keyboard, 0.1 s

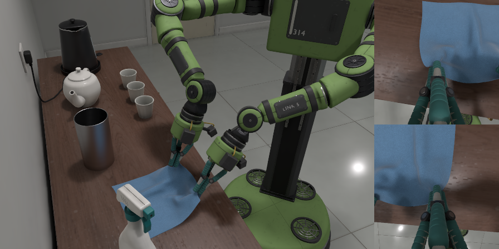R -33 666 742, -32 93 -19, -84 -19 51, 4. L 37 665 635, -55 77 -33, -77 -32 55, 3. Camera 719, 0 58 81, 100 -1 0

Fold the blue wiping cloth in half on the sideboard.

R> d1 r2 x2 L> d1 r2 x1
